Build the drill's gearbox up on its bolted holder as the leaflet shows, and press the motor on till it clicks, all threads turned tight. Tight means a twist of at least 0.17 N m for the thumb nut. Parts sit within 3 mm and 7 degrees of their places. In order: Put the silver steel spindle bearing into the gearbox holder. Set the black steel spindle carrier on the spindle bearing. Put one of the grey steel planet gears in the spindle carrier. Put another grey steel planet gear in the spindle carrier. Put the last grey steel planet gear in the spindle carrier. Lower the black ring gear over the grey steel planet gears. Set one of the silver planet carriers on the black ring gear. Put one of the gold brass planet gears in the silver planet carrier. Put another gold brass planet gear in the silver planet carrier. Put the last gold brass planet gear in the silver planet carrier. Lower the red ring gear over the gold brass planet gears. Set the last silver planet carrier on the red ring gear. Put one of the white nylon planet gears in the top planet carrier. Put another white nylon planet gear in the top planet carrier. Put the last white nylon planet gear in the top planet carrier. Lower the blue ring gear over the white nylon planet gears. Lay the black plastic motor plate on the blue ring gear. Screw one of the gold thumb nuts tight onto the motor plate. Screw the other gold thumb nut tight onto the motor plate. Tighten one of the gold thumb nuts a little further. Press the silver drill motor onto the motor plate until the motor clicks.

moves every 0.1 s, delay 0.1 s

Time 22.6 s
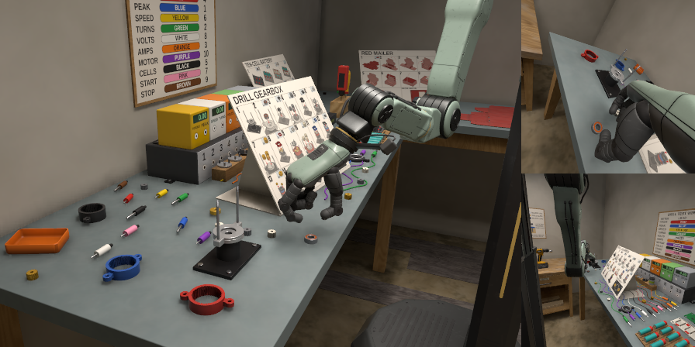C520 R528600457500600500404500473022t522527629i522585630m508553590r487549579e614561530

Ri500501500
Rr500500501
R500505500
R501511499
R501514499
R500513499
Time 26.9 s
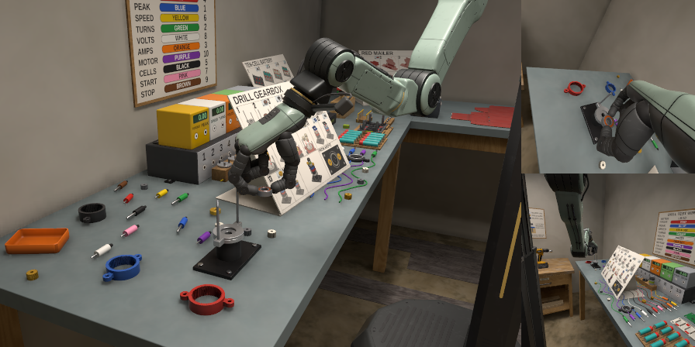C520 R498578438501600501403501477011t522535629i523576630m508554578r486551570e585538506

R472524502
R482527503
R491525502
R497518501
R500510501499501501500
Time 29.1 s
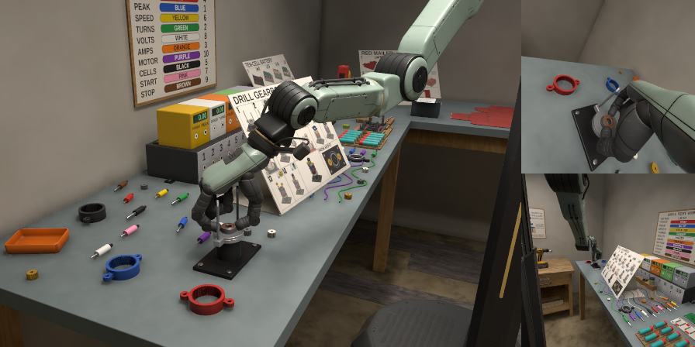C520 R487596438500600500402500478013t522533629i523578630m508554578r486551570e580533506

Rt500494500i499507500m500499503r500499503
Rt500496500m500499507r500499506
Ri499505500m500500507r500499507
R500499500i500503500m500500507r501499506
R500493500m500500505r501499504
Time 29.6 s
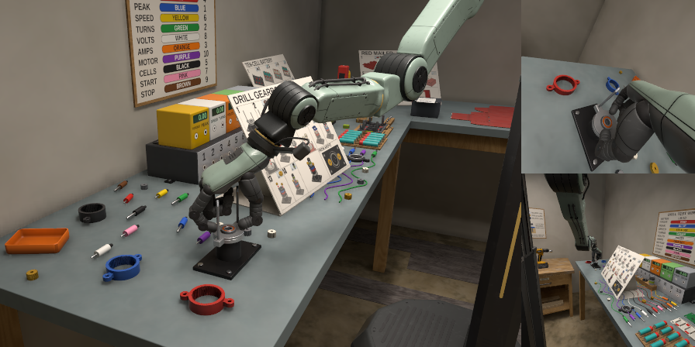C520 R487596438500600500402500478022t522528629i522585630m508553585r486549577e580533506

R500486500i500499500
R501482500m500500502
R501482500r500500501
R500482500m500500501
R499482500
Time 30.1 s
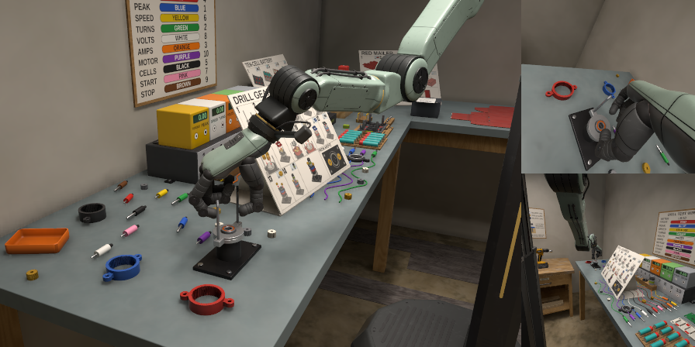C520 R487588438499600500402499478021t522528629i522584630m508553589r487548579e581534506

R500482500
R500482500
R500482500
R500482500
R500483500
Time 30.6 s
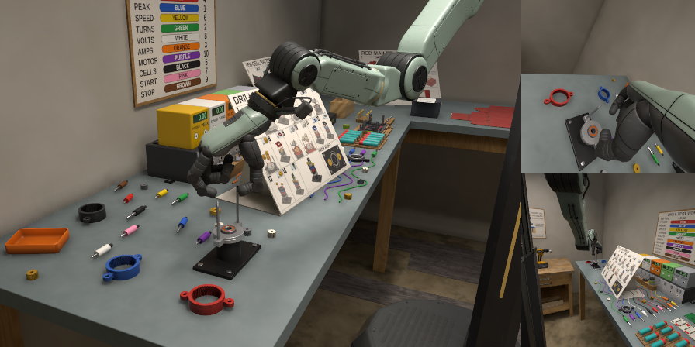C520 R487578438499600500402499478021t522528629i522584630m508553589r487548580e580533505

R500483501
R500482501
R501482500500499500500
R504484501500497500500
R507487503501494500500
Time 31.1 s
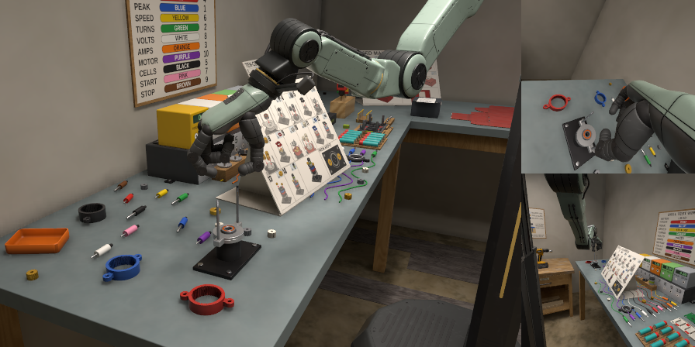C520 R487569438499600500403499477021t522528629i522584630m508553589r487548580e579532505

R511491504501490500500
R514494505501486500500
R517497507502484500500
R518498507502483500500
R518499506501482500500
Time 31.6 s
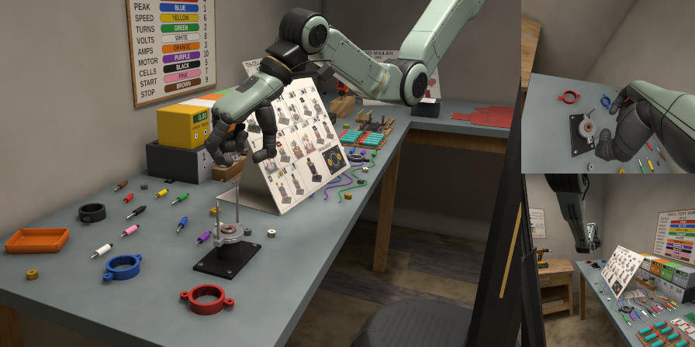C520 R494565441498600502411499454021t522528629i522584630m508553589r487548580e582537509

R518500506501482500500
R519501507502482500500
R519501507502483501500
R519502507501483501500
R518502507501482500500
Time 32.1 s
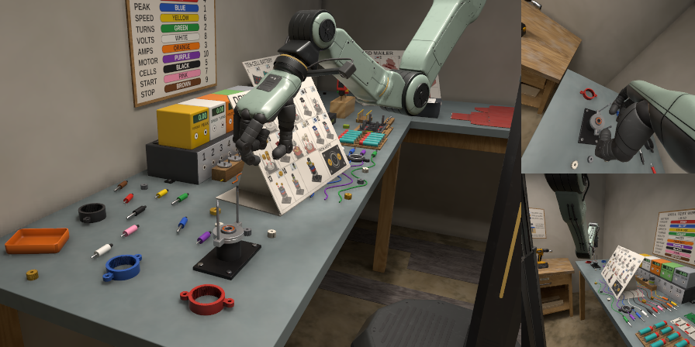C520 R505565445494600504432499427021t522528629i522584630m508553589r487548580e586544515

R517502507501483500500
R515502506501485500500
R512503505501489500500
R508501503500493500500
R505501501500496500500
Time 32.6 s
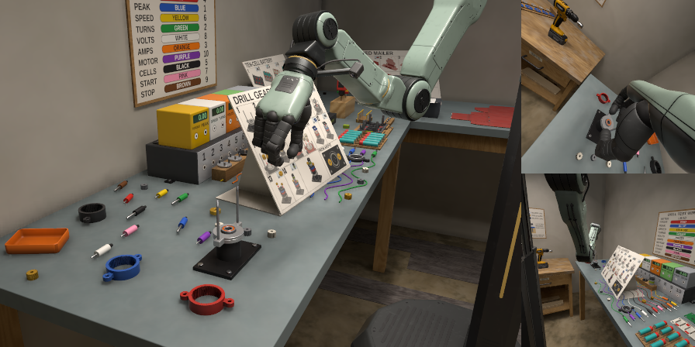C520 R513566448492600503454499411021t522528629i522584630m508553589r487548580e589548520

hold
R500500500
hold
hold
R500496500e499496500
R500490500e499489500
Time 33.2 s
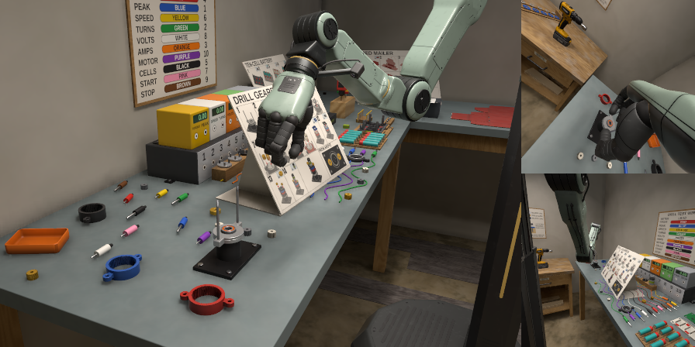C520 R513566448492600503456499410021t522528629i522584630m508553589r487548580e589548521

R500483500e500482500
R501478500e499478500
R501473501e498477499
R500474501e498478499
R500478500e499479499
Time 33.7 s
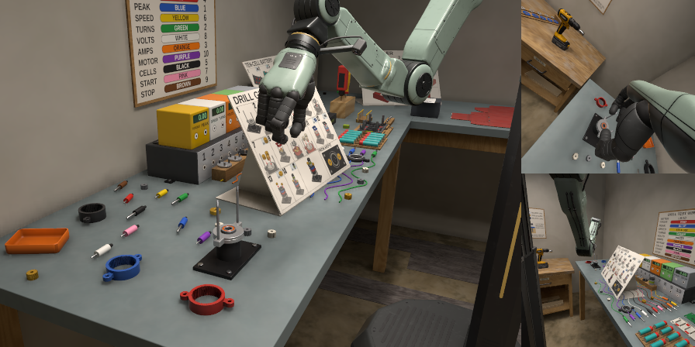C520 R513554448491600503456499410021t522528629i522584630m508553589r487548580e589538520

R500481500e499479500
R500480500e499479500
R500480500e499479500
R500479500e499479499
R500480500e500480500
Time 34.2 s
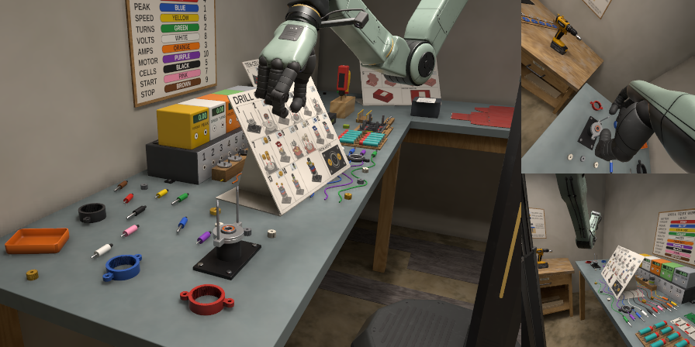C520 R513543448492600503456499410021t522528629i522584630m508553589r487548580e588527520

R500480500e500480500
R501482500e500480500
R501486500e502482501
Re501489501
R500499501
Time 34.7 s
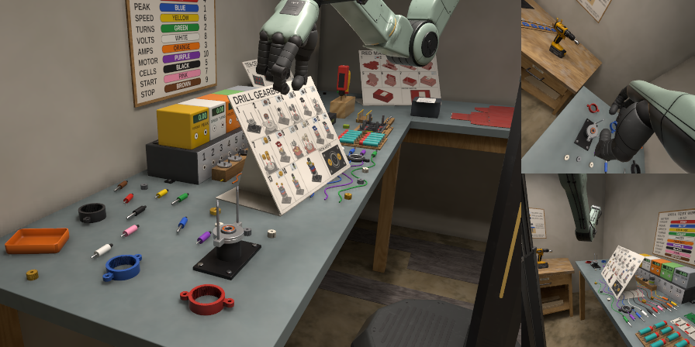C520 R513533448491600503456499410021t522528629i522584630m508553589r487548580e589516520

hold
hold
hold
hold
R500499500 B500500497
B500500491
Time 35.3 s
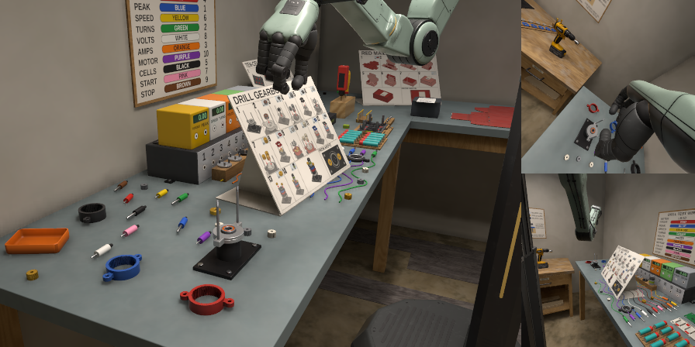C520 R513533448491600503456499410021t522528629i522584630m508553589r487548580e589515521

B500500483
B500500475
B500500467
B500500460
R500500501 B500500454
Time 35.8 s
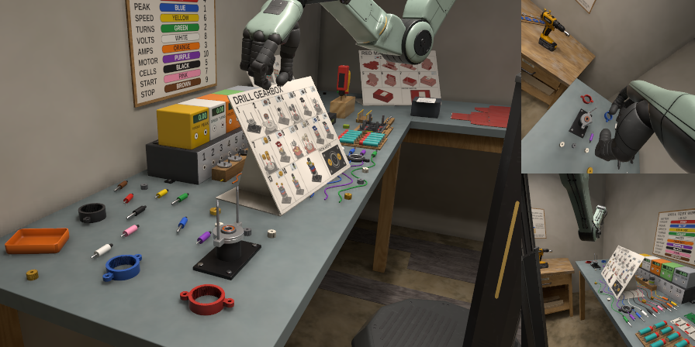C520 R504533464492600504447499415021t522528629i522584630m508553589r487548580e587515528

B500500449
R500500501 B500500444
R500499501 B500500440
R500499501 B500500438
R500499501 B500500436
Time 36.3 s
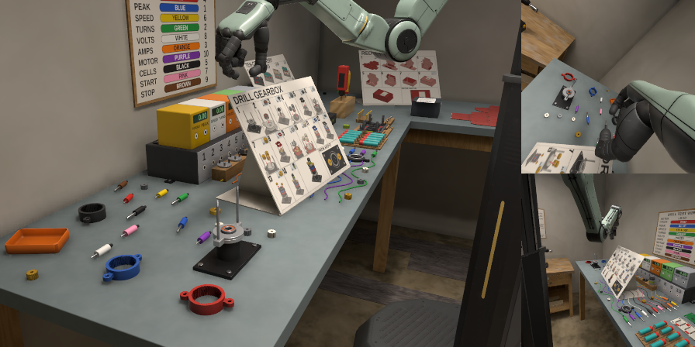C520 R491533495493600506431499428021t522528629i522584630m508553589r487548580e585515540

B500500435
B500500435
B500500436
B500500439
B500500442
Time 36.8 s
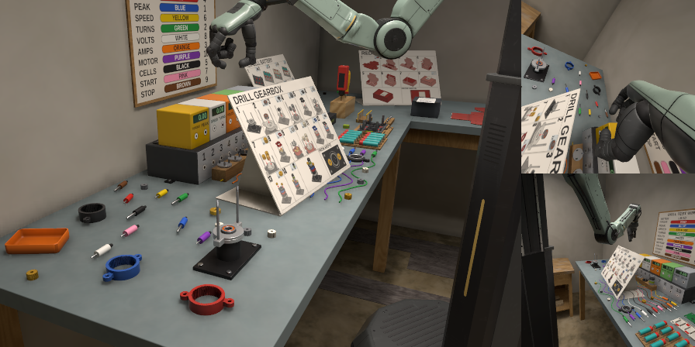C520 R483533542495600507414499449021t522528629i522584630m508553589r487548580e586515561

B500500447
B500500452
B499500455
B498500461
B499500469
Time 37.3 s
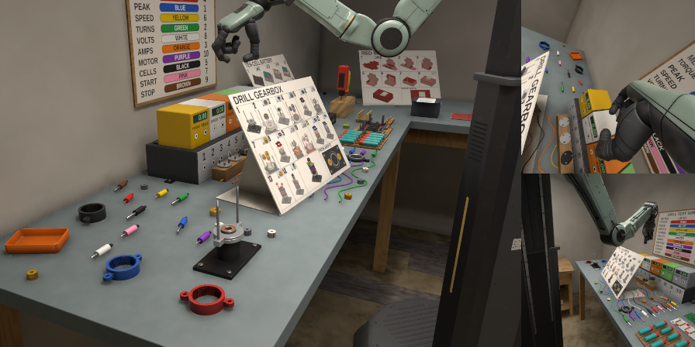C520 R485533571496600508407499464021t522528629i522584630m508553589r487548580e589515571

R500500498 B500500478
B500500487
R500500499 B501500496
B508500500
R500500499 B520500501
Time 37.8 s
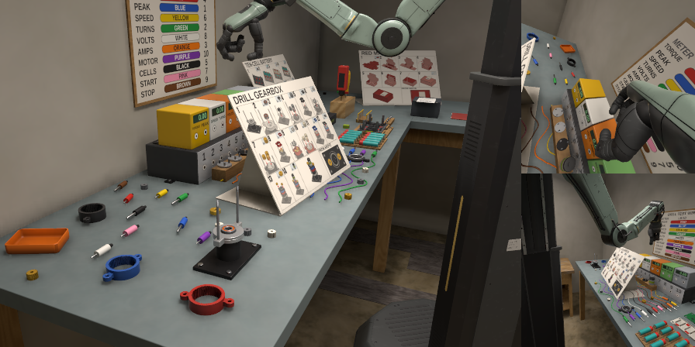C520 R487533580497600508405499470021t522528629i522584630m508553589r487548580e592515575

B528500501
B525500501
B514500501
B509500503
B515500508
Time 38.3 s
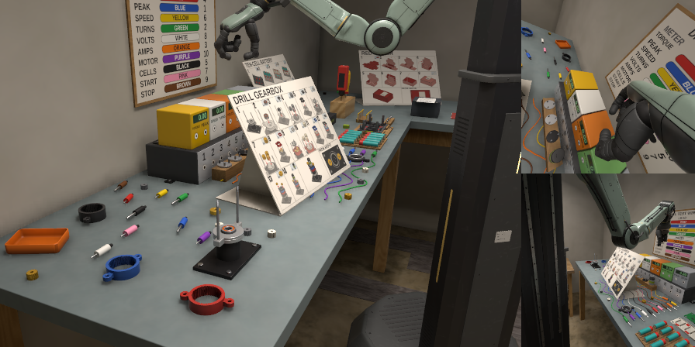C520 R484534593497600508405499469021t522528629i522584630m508553589r487548580e589515586

B528501515
B540501520
B548501522
B551501523
B550501524
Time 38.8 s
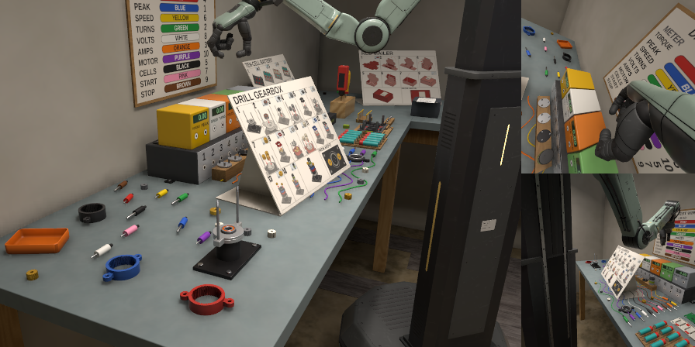C520 R476534599496600508407500462021t522528629i522584630m508553589r487548580e582515604

R506498501 B545501522
B536501518
R511494500 B525501514
B512500505
hold
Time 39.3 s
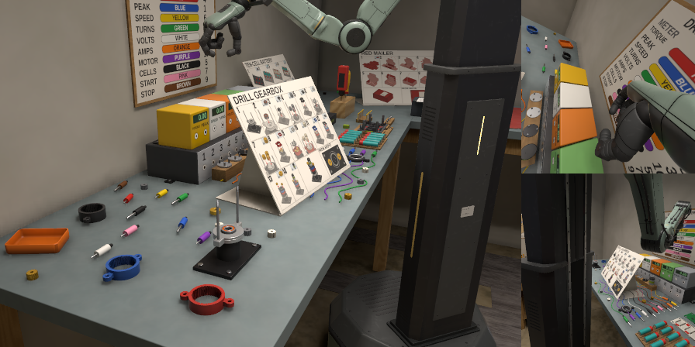C520 R471532607495600508410499457021t522528629i522584630m508553589r487548580e577517616

hold
hold
hold
hold
R502500501
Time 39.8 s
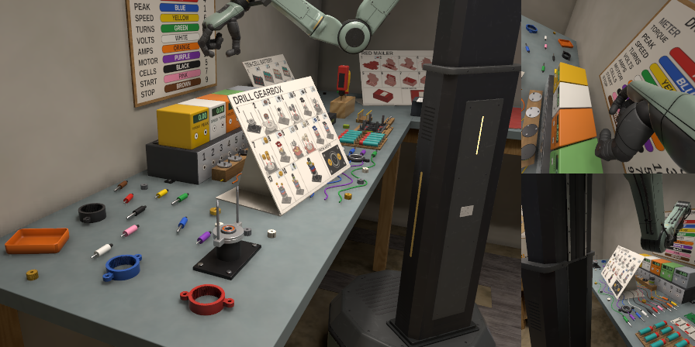C520 R471533606495600508410499457021t522528629i522584630m508553589r487548580e577516616

hold
hold
hold
hold
Rt500499503i500503505m500500503
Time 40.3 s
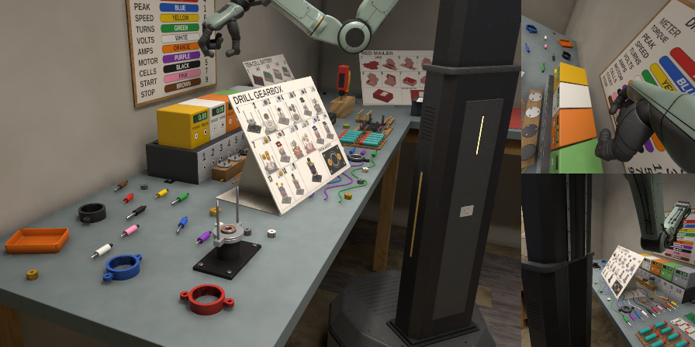C520 R470533606496600508410499457021t522528629i522584630m508553589r487548580e577516616

Rt500490512i500514515m499503520
Rt502475519i501529519m498521545
Rt498466515i507531513m499559554
Rt499469507i508522505m501563540
Rt497482500m502545516
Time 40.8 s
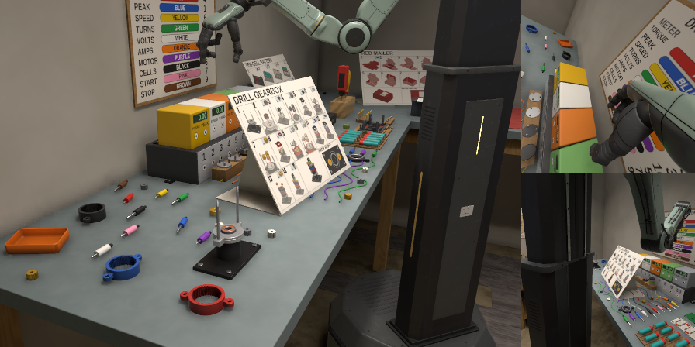C520 R470533606496600508410499457084t522499649i526617650m506588644r487548580e577516616

Rt498493499i503506499m502525501
Rt498498499
Rm500507499
R502501500t500505501i500496501m500498500
R506503499500497500500t500509501i500492501m500493500
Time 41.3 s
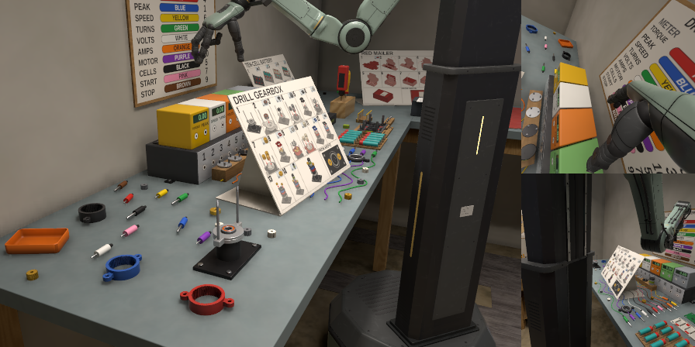C520 R470533606495600508410499457115t520488647i531625649m508625650r487548580e577516616

R510506498501493501500t500512501i500490501m500490500
R515510496501489501500t500512501i500490500m500490500
R518513494501486501500t500511500i500490500m500489500
R520516494501484501500t500511500i500490500m500489500
R521518494501483500500t500511500i500490500m500489500
